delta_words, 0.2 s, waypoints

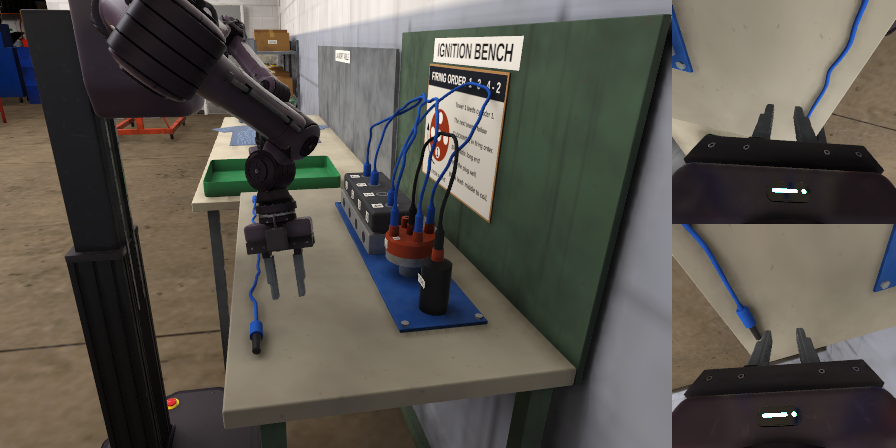R -82 396 689, 13 96 -26, 99 -14 1, 35. L -192 398 1345, 4 97 23, -95 11 -30, 28. Base. Camera 487, 0 37 93, 100 0 0

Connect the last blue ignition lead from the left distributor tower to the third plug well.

R left 49 down 25 away 2 tipnear 8 ccw 7 tipleft 5 L left 59 down 25 away 61 tipaway 9 cw 5 tipleft 7 B500500500
